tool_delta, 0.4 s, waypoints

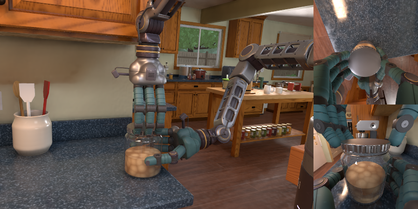R -31 351 864, -91 10 -40, -41 -1 91, 129, tips 0 -82 232, 37 75 234, 0 76 234, -37 76 234. L -32 239 867, -1 100 0, -23 0 97, 118, tips 0 70 231, 37 -67 234, 0 -77 234, -37 -69 234. Camera 426, 1 19 98, 100 -6 0

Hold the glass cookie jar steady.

R498500500500500500485t500522500i500488500m500488500r500488500 L497501504499500594485t500481499i500508500m500521499r500508499
